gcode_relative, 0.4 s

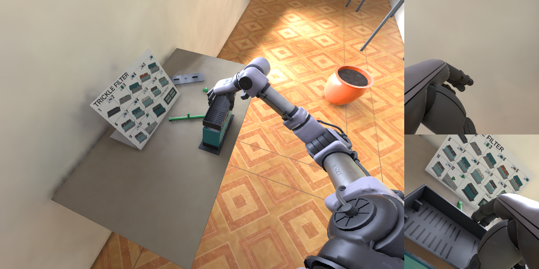R 520 -489 985, -1 0 -100, 92 38 -1, 75, tips 15 3 125, 25 93 126, 5 93 126, -12 43 55, -28 40 51. L 502 409 1070, 29 21 -93, -91 -25 -34, 96, tips 15 12 123, 26 -105 124, 5 -106 125, -16 -106 122, -40 -102 103. Base. Head -46 57. Camera 208 -50 1577, 38 -39 -84, -72 -70 0

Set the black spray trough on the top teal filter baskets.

T1 G91 G1 X0.7 Y0.8 Z-11.2 A0.4 B-0.3 C0.0 S59.8
